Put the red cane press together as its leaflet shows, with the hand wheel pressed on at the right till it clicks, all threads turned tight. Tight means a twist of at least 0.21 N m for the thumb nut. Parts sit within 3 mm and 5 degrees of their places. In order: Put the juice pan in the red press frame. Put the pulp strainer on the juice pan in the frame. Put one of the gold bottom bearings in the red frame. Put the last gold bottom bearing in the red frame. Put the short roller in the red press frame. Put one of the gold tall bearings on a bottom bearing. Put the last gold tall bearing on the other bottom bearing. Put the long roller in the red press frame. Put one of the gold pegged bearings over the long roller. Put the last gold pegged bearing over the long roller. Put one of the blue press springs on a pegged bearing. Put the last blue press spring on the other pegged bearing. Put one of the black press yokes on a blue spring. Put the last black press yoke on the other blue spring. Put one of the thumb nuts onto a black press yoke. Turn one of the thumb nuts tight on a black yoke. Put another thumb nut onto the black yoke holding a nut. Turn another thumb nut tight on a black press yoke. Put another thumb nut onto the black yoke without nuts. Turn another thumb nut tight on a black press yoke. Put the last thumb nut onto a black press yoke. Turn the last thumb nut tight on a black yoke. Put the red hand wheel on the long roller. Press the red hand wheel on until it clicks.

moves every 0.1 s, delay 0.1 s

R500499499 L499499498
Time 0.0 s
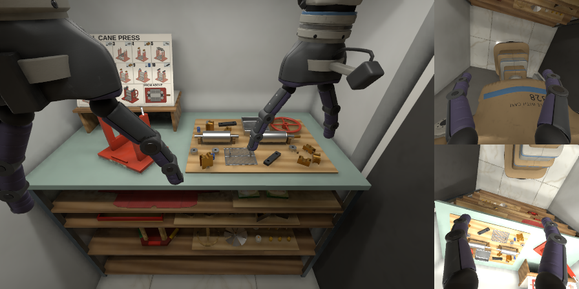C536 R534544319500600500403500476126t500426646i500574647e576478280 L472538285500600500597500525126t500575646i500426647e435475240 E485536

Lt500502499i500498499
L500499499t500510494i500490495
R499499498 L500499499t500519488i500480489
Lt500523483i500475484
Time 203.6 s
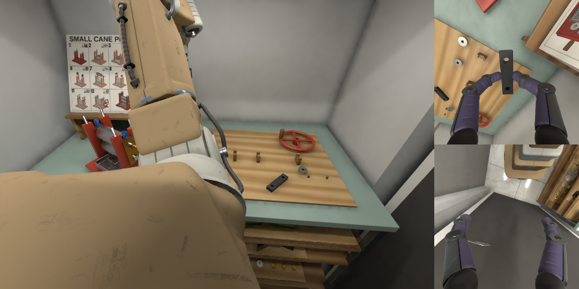C536 R588544188500600500484500599126t500426646i500574647e547478149 L470574410501600501454500589016t500518645i500485645e471495350 E580536

L453479484500489500500
L453481484500489500500
L452482484500489501500
L453484484500489501500
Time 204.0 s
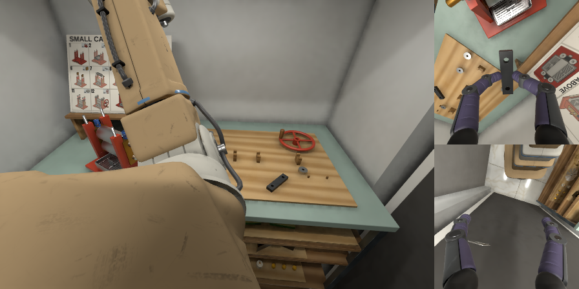C536 R589544188500600500484500599126t500426646i500574647e547478149 L453567404501600501442500581016t500518645i500485645e465492345 E580536

L453486484500489501500
L452488484500489500500
L452491484500489500500
L451494484500489501500
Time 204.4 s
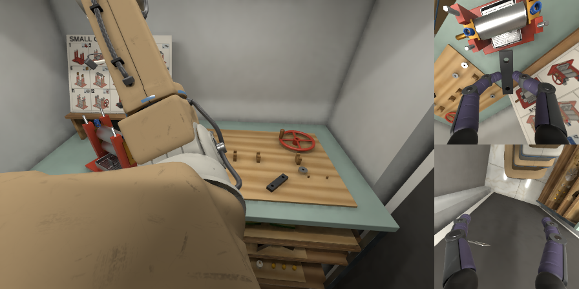C536 R589544188500600500484500599126t500426646i500574647e547478149 L430561397501600502428500569016t500518645i500485645e460493343 E580536

L451497483500489501500
L456499485500490501500
L463500488500492501500
L472504490500494501500
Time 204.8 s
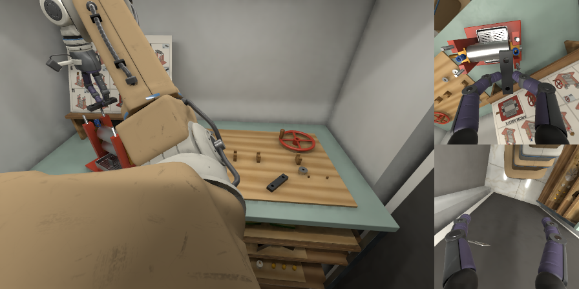C536 R589544188500600500484500599126t500426646i500574647e548478149 L410560391501600502418500557016t500518645i500485645e454499344 E580536

L481507493500496501500
L491504497500498501500
L497500498
hold
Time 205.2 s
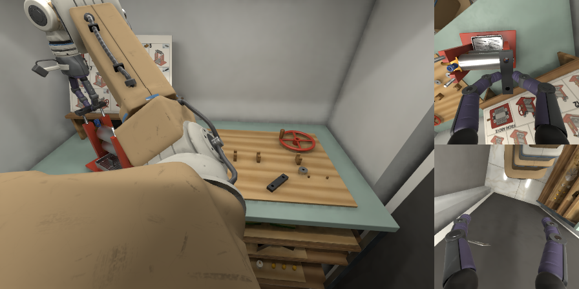C536 R589544188500600500484500599126t500426646i500574647e548478149 L403563389500600501415499552016t500518645i500485645e450503345 E580536

hold
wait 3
L501499500
hold
L500498499
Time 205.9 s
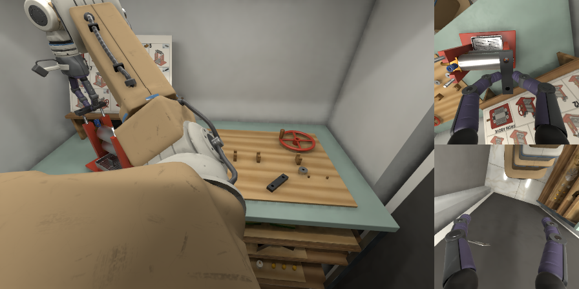C536 R589544188500600500484500599126t500426646i500574647e548478149 L403563389500600501415499552016t500518645i500485645e450503345 E580536

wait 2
L499499498
L498500498500499500500
L498501498
L499501498
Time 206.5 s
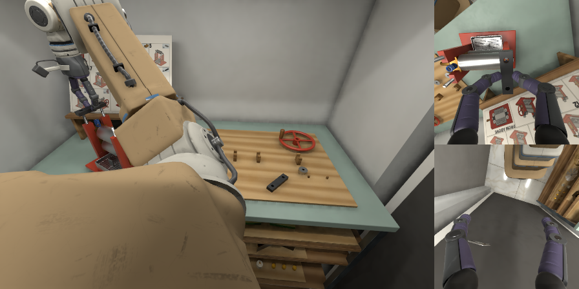C536 R589544188500600500484500599126t500426646i500574647e547478149 L403563389500600501414499552016t500518645i500485645e450504345 E580536

L500501498
L500501498
L500502499
L499503499
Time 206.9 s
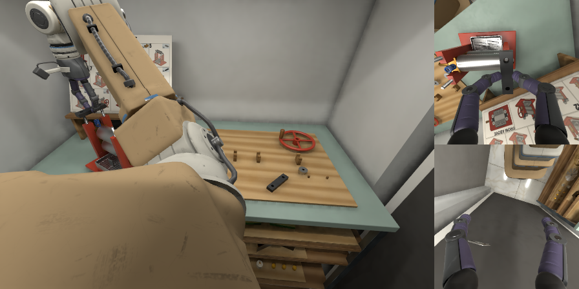C536 R589544188500600500484500599126t500426646i500574647e547478149 L403564389500600501414499552016t500518645i500485645e450504344 E580536

L499504499
L500504498
L500504498
L499503498
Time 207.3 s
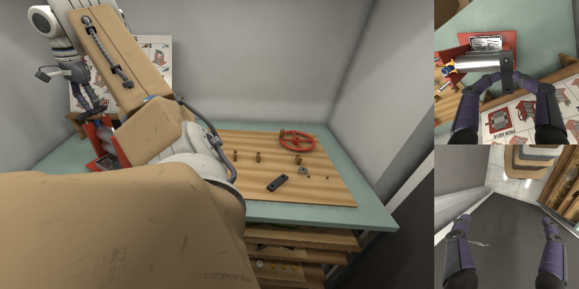C536 R589544188500600500484500599126t500426646i500574647e548478149 L403566389500600501414499552016t500518645i500485645e449504344 E580536

L499503498
L499503498
L499504498
L499504498
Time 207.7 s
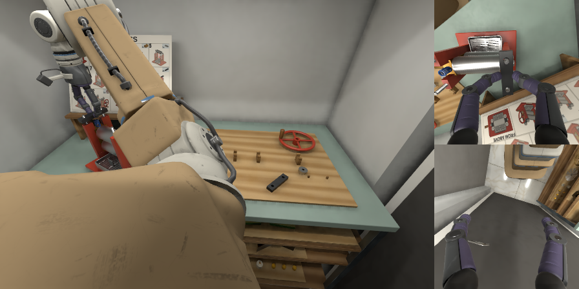C536 R589544188500600500484500599126t500426646i500574647e547478149 L403569389500600501414499552016t500518645i500485645e448504344 E580536

L499504498
L500504498
L500502498
hold
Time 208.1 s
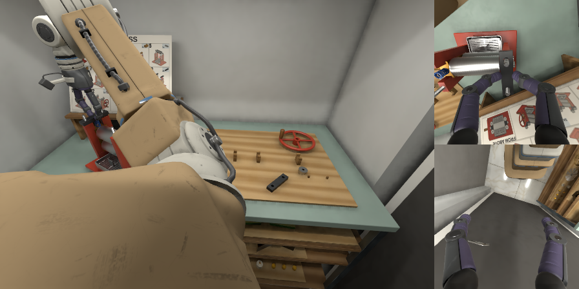C536 R589544188500600500484500599126t500426646i500574647e547478149 L403571389500600501414499552016t500518645i500485645e448505343 E580536

hold
L499499499t500489496i500514495
Lt500496499i500505499
Lt500501500i500499500
Lt500503500i500497500
Lt500504500i500497500
hold
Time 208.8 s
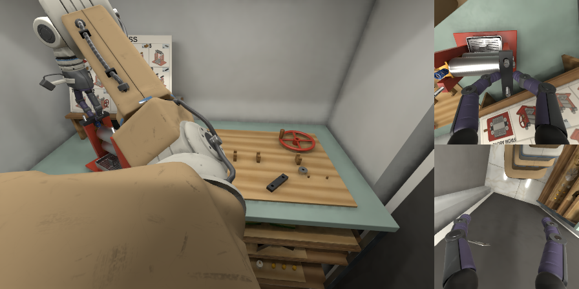C536 R589544188500600500484500599126t500426646i500574647e547478149 L403572389500600501414499552020t500519645i500482646e448505344 E580536

hold
Lt500501500i500497500
L500497499t500502500i500496500
L500489499i500496501
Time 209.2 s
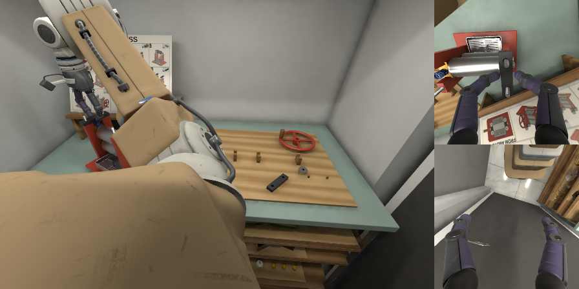C536 R589544188500600500484500599126t500426646i500574647e547478149 L403572389500600501414499552026t500522645i500480646e448505344 E580536

L500481499t500502501
L502479499
L503482499
L502490499
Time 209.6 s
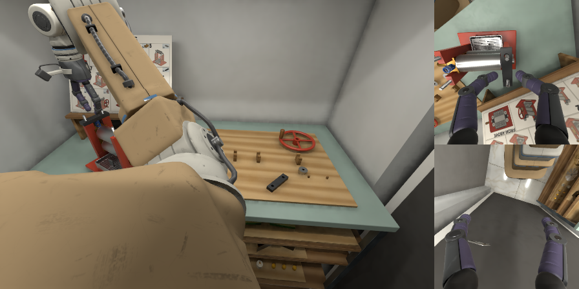C536 R589544188500600500484500599126t500426646i500574647e547478149 L403565389499600501414499552031t500525646i500476647e450504344 E580536

hold
hold
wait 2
L500498498 B499496500
B497485500
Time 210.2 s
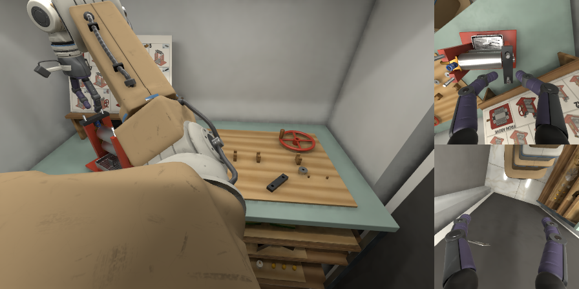C536 R589544188500600500484500599126t500426646i500574647e547478149 L404563389500600501414499552032t500525646i500476647e450503344 E580536

L499497497 B494473501
B493470501
B494477501
hold
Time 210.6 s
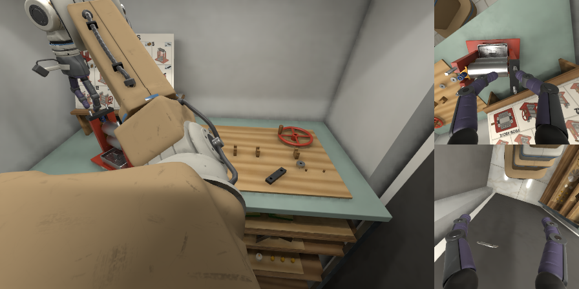C536 R589544187500600500484500599126t500426646i500574647e547478149 L404562388499600502414499552032t500525646i500476647e450502344 E580536

hold
hold
hold
hold
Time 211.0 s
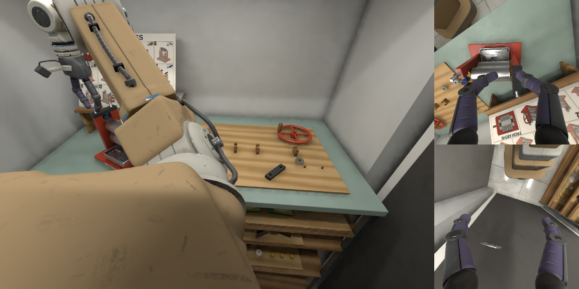C537 R589544189500600500484500599126t500426646i500574647e547478149 L404564389500600501414499552032t500525646i500476647e450503344 E580536

hold
hold
hold
L510493498t500502500i500498500
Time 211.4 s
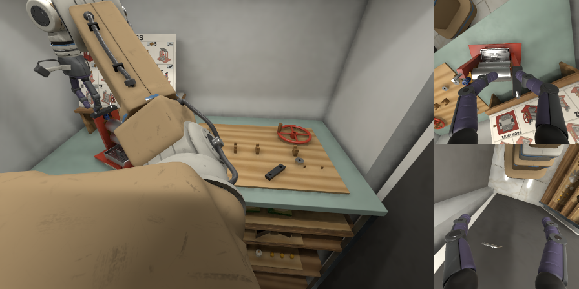C536 R589544188500600500484500599126t500426646i500574647e547478150 L404563389500600501414499552032t500525646i500476647e450503345 E580536

L523487497500501500500
L538488501500503500500i500498500
L549495508500503500500
L553499511500503500500
